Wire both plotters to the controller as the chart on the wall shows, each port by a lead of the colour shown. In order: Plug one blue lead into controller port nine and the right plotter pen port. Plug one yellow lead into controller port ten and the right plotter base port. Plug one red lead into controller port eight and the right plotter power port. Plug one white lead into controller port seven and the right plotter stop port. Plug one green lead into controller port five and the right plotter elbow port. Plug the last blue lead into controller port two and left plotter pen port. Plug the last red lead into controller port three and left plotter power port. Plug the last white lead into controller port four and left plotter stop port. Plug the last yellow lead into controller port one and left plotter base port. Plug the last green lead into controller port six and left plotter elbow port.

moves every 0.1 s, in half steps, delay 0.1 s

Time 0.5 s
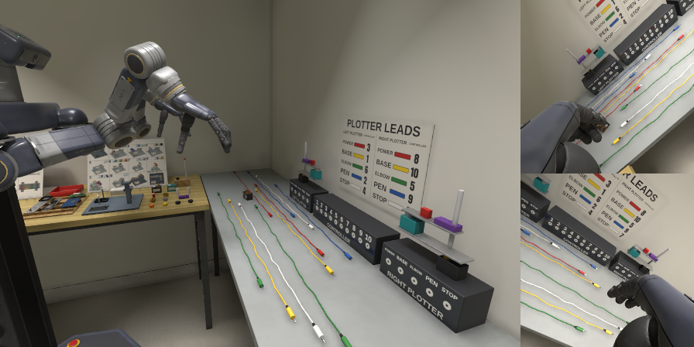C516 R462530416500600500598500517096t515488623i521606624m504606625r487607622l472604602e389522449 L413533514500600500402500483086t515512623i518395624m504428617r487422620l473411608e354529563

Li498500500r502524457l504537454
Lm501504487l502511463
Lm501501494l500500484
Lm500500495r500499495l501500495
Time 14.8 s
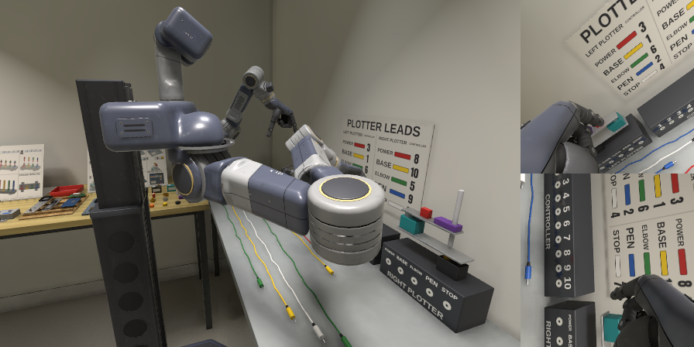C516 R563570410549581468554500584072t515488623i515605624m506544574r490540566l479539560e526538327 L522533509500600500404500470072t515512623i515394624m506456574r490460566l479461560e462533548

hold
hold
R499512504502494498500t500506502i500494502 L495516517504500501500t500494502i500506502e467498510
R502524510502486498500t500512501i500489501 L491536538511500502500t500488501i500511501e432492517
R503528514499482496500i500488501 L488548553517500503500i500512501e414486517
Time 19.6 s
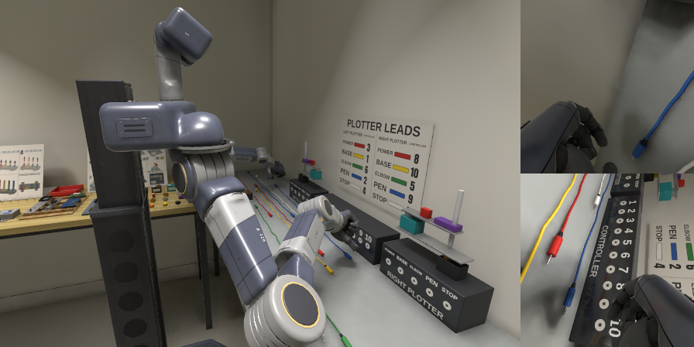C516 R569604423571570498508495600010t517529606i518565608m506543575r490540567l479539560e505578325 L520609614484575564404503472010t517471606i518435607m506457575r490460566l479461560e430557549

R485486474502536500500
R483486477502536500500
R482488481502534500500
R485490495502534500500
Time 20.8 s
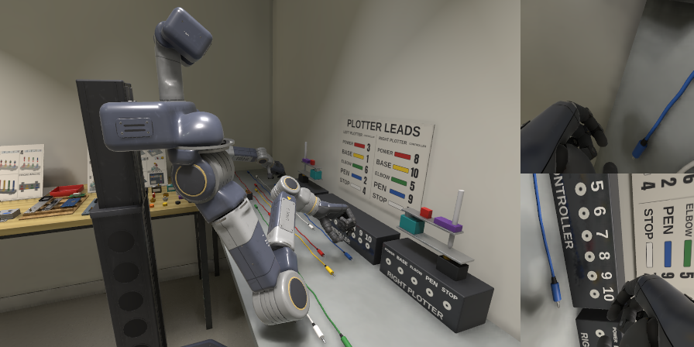C516 R563600422549572451578488561010t517529606i518565608m506543575r490540567l479539560e510599363 L520610614484575564404503472010t517471606i518435607m506457575r490460566l479461560e430557549

R508512533504534497500
R511518537504532497500
R516524540502526500500
R521530533502516500500
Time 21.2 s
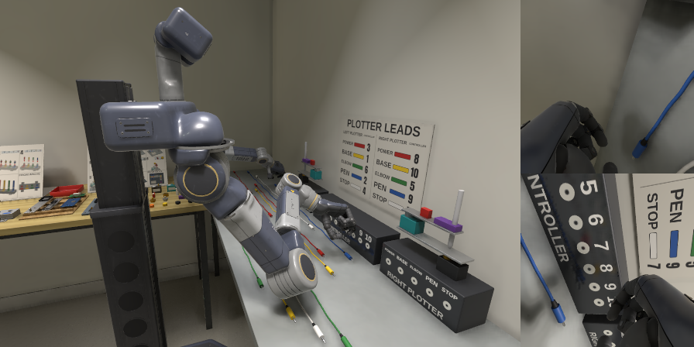C516 R565604431533573440593486535010t517529606i518565608m506543575r490540567l479539560e516595379 L520609614484575564404503472010t517471606i518435607m506457575r490460566l479461560e430557549

R521532522
R518526511
R517514503i499506501
Ri499508502
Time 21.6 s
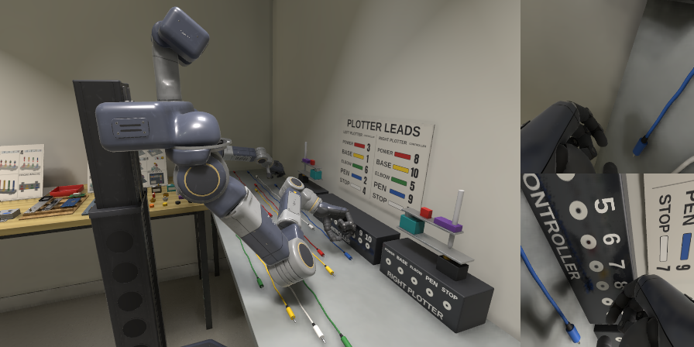C516 R567609436531573439595483528007t517529606i518558606m506543574r490540567l479539560e517594384 L519609613485575564404504472010t517471606i518435607m506457575r490460566l479461560e430557549

Ri499510502
Rt500502500i499504502
R512500500495490507500t500505500i500502501
R507490496493474507500t500502500i500501501
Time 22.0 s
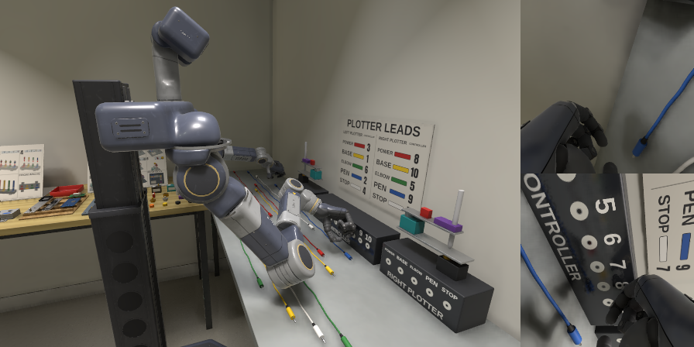C516 R567610436532574440594482528006t517529606i518558607m506543574r490540567l479539560e517595384 L520609613484575564404503473010t517471606i518435607m506457575r490460566l479461560e431557549

R501484496491466506500t500503499i500499500m500500499r500500499l500500499e501500461
R495480495493466504500t500502500i499504501m500501500e500500459
R490480492494464503500
R488484490494464503500
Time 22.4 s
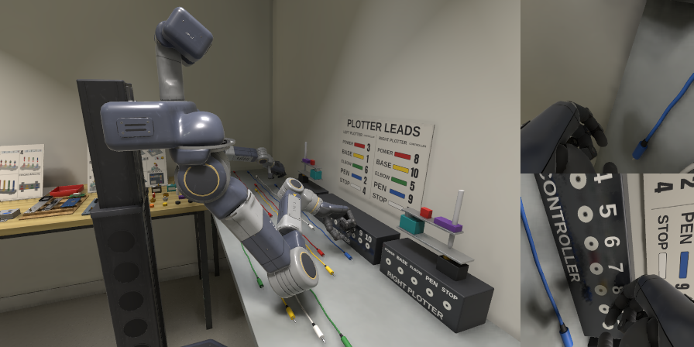C516 R568608436542572444587486547002t517533606i519557607m506543574r490540566l479539559e516596376 L521610614484575564404503472010t517471606i518435607m506457575r490460566l479461560e431557549

R490484492494466501500i500501500l500500501
R493486493496466501500i500499500m500499500
R493488493496464501500
R492488491496464501500
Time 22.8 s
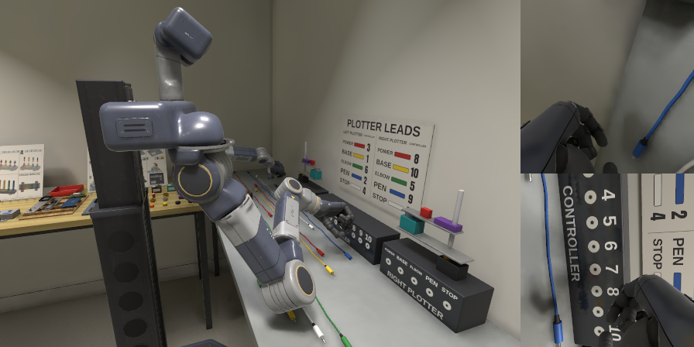C516 R567604435554570454572489569003t517534607i518560608m506544575r490540566l478539559e512597366 L520609614484575564404503472010t517471606i518435607m506457575r490460566l479461560e430557549

R492488491496466501500e490494451
R494488491496466501500
R498492488496464501500
R502498487496464501500
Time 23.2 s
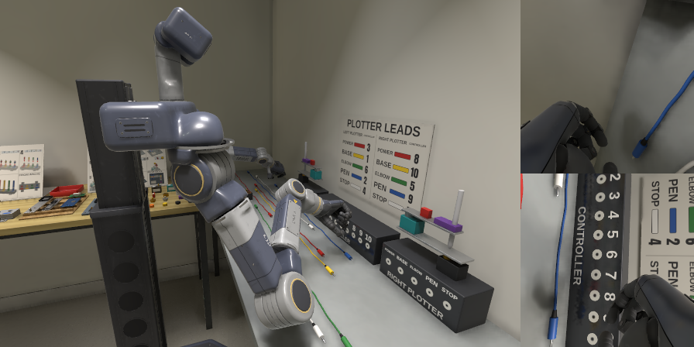C516 R566601434566569470547493588002t518534607i518559608m506543574r490540566l478539560e509596356 L520609614484575564404503472010t517471606i518435607m506457575r490460566l479461560e430557549

R504504489496466503500
R507508493496466503500
R509510494496466501500
R509510494496464501500
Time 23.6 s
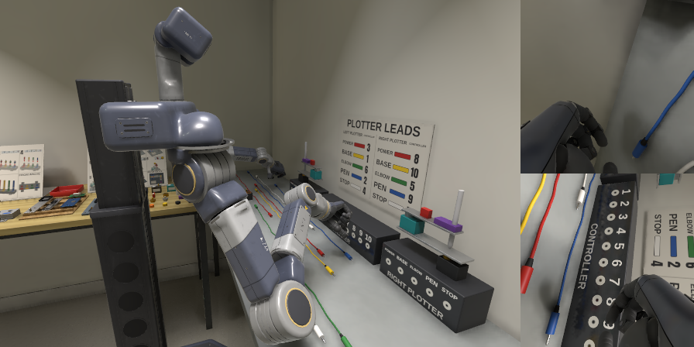C516 R567602433571569487522496598002t518534607i518559608m506543574r490540566l478539560e508592344 L520609614484575564404503472010t517471606i518435607m506457575r490460566l479461560e430557549

R509510494496464501500
R511510494496466501500
R511512496496466503500
R512512498496464503500e540414464
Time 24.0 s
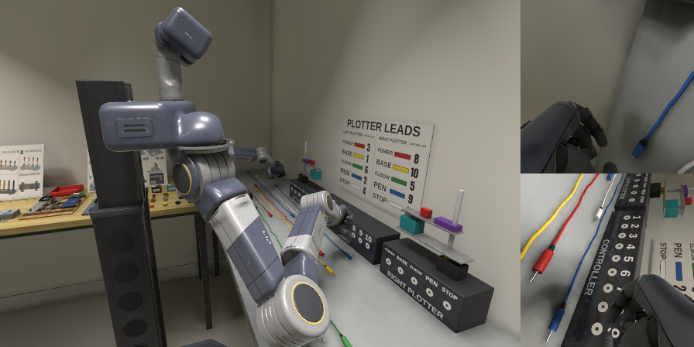C516 R569604433572569504495500600002t518534607i518559608m506543574r490540566l478539560e511581333 L520609614484575564404503472010t517471606i518435607m506457575r490460566l479461560e430557549

R518516499498468500500e542412475
R524520499498474500500e539426492
R531522500498484502500e532454506
R533524502e523482514
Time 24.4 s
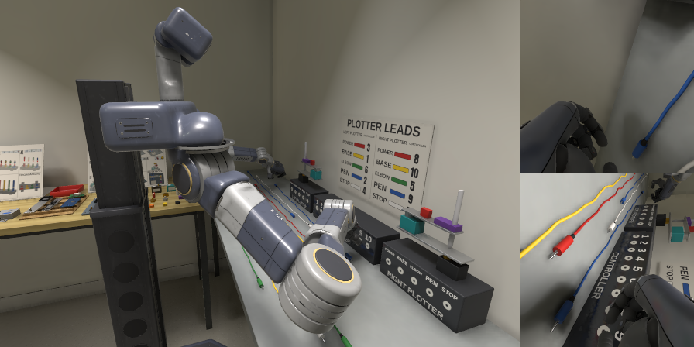C516 R574608434569570519471503596002t518534607i518559608m506543574r490540566l478539560e520564328 L520609614484575564404503472010t517471606i518435607m506457575r490460566l479461560e430557549

R520518500e513496512
R506506499
Rr500500501
hold
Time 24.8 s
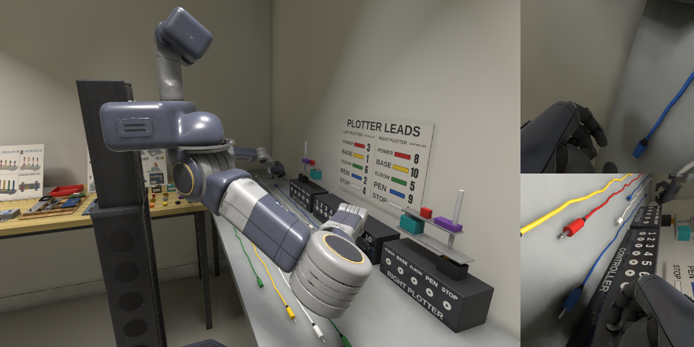C516 R579612434568570520469503595002t518534607i518559608m506543574r490540566l478539560e523561330 L520609614484575564404503472010t517471606i518435607m506457575r490460566l479461560e430557549

R498500500
R490500510502500500500
R480500520504498501500
R476498525
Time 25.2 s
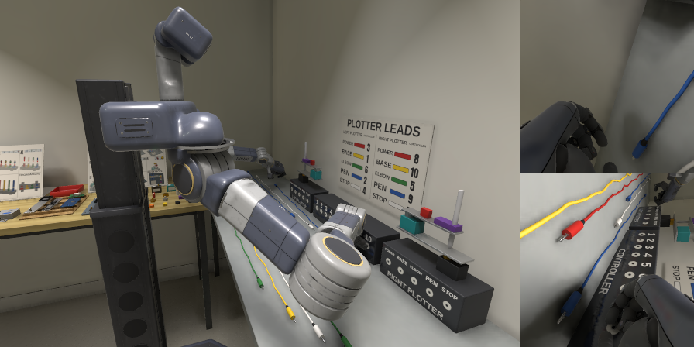C516 R577612436568570521468502595002t518534607i518559608m506543574r490540566l478539560e523562330 L520609614484575564404503472010t517471606i518435607m506457575r490460566l479461560e430557549

R476498523502498502500
R484498513
R494498501500500502500
hold
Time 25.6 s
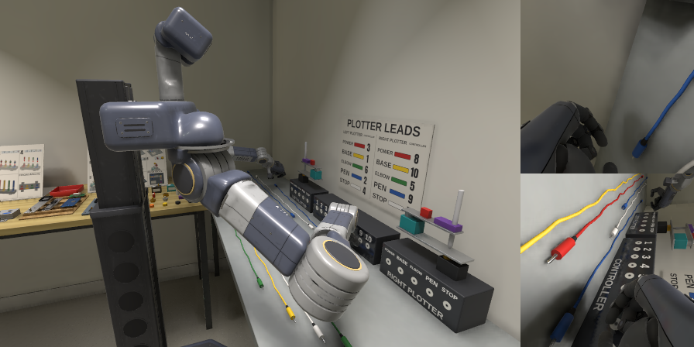C516 R574612440567570523467500595002t518534606i518559608m506543574r490540566l478539560e523565332 L520609614484575564404503472010t517471606i518435607m506457575r490460566l479461560e430557549

hold
R511514502
R522528506502502498500
R519532504
